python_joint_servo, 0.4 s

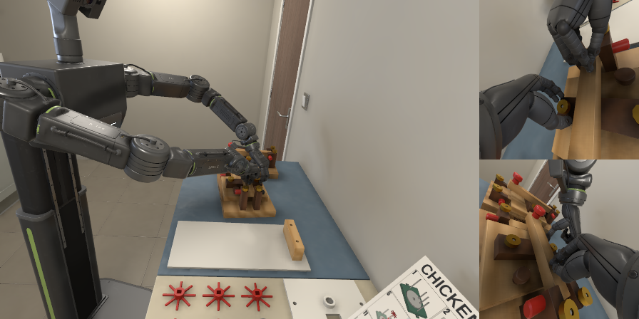R joints 69 -9 -92 49 87 -25 -16, 557 233 971, 11 26 -96, 38 88 28, 0, tips 14 38 100, 21 43 106, 4 35 102, -8 35 50, -18 34 46. L joints 82 58 -109 81 97 -27 -11, 582 316 950, 0 0 -100, -87 50 0, 37, tips 12 -14 105, 20 -64 106, 5 -63 105, -8 -34 55, -18 -33 50. Torso joints 831. Base. Camera 672 -680 1469, -16 90 -41, 97 21 10
right.servo_j([1.206, -0.155, -1.613, 0.855, 1.514, -0.430, -0.271])
right.gripper.move(0.000)
right.move_thumb(0.014, 0.038, 0.100)
right.move_index(0.021, 0.043, 0.106)
right.move_middle(0.004, 0.035, 0.102)
right.move_ring(-0.008, 0.035, 0.050)
right.move_little(-0.018, 0.034, 0.046)
left.servo_j([1.430, 1.007, -1.906, 1.414, 1.688, -0.468, -0.190])
left.gripper.move(0.037)
left.move_thumb(0.012, -0.014, 0.105)
left.move_index(0.020, -0.064, 0.106)
left.move_middle(0.005, -0.063, 0.105)
left.move_ring(-0.008, -0.034, 0.055)
left.move_little(-0.018, -0.033, 0.050)
torso.move(0.831)
base.move(0.000, 0.000, 0.000)

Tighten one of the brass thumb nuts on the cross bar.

right.servo_j([1.182, -0.181, -1.612, 0.801, 1.533, -0.437, -0.323])
right.move_thumb(0.012, 0.036, 0.101)
right.move_index(0.020, 0.041, 0.105)
right.move_middle(0.003, 0.040, 0.105)
right.move_ring(-0.009, 0.035, 0.050)
right.move_little(-0.018, 0.034, 0.045)
left.servo_j([1.420, 0.998, -1.898, 1.395, 1.705, -0.469, -0.210])
left.move_index(0.021, -0.064, 0.105)
left.move_ring(-0.008, -0.034, 0.056)
torso.move(0.830)
